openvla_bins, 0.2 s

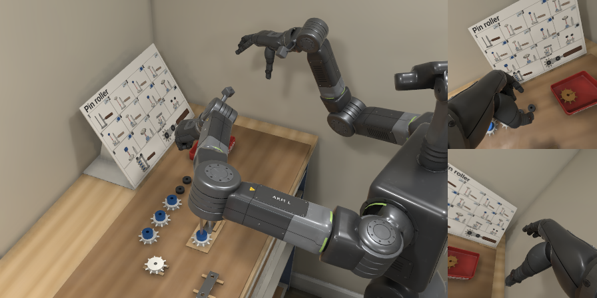R 89 -256 1509, -31 55 77, -72 -67 19, 96, tips 15 -12 123, 21 106 124, 4 106 125, -13 107 122, -28 104 102. L -85 -12 1478, 9 58 81, 92 26 -28, 31, tips 15 -15 125, 15 -78 125, 6 -44 74, -10 -40 66, -21 -39 59. Base. Camera 1100, 1 -77 -64

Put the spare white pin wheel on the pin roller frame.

128 128 128 128 128 128 255 128 128 128 128 128 128 128 128 128 128 128 128 128 128 128 118 140 94 128 128 128 83 128 128 128 128 128 128 128 128 128 128 128 128 128 128 128 128 128 128
